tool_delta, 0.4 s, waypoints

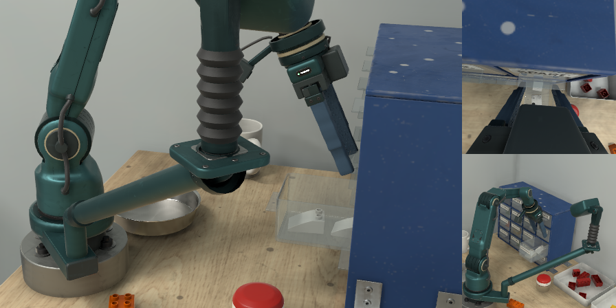R 153 322 785, 42 90 -11, -24 0 -97, 55. Camera 1418, 1 38 92, 100 -2 0

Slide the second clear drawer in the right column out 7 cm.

R471500486500500500492
